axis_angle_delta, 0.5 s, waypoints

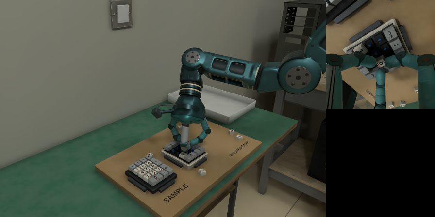R 498 8 907, 0 0 -100, 5 -100 0, 18, tips 0 -18 136, 14 8 136, -15 9 136. Base. Camera 361 683 1350, 27 -86 -43, -95 -30 0

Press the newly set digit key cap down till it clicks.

position: 0.0 -0.1 0.4; gripper: 1.4; thumb: 0.0 0.3 0.0; index: -0.2 -0.1 0.0; middle: 0.3 -0.1 0.0
base: 0.0 0.0 0.0
